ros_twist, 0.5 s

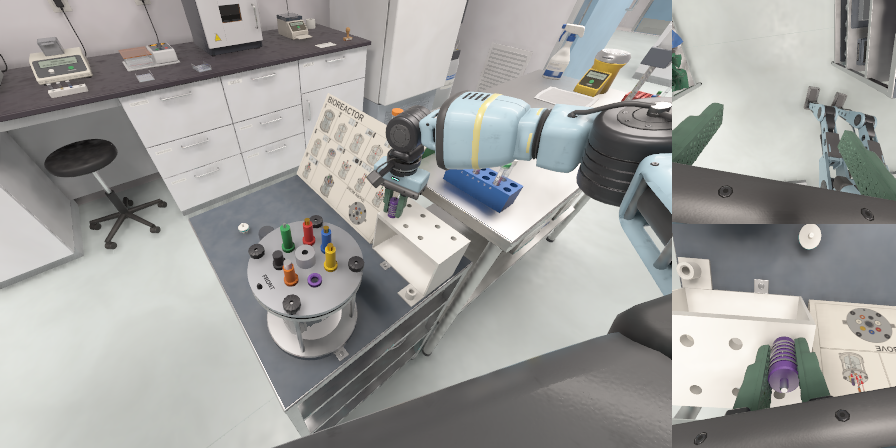R 593 -289 160, 0 0 -100, 79 61 0, 22. L 308 411 386, 0 0 -100, 0 -100 0, 110. Base. Head -16 46. Camera 157 -22 619, 67 -19 -72, -27 -96 0

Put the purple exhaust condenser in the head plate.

right_twist: {linear: {x: -0.005, y: 0.007, z: 0.078}, angular: {x: 0.00, y: 0.00, z: 0.00}}
right_gripper: {position: 0.009}
left_twist: {linear: {x: 0.000, y: 0.000, z: 0.000}, angular: {x: 0.00, y: 0.00, z: 0.00}}
left_gripper: {position: 0.110}
cmd_vel: {linear: {x: 0.000, y: 0.000}, angular: {z: 0.000}}
head: {pan: 0.00, tilt: 0.00}
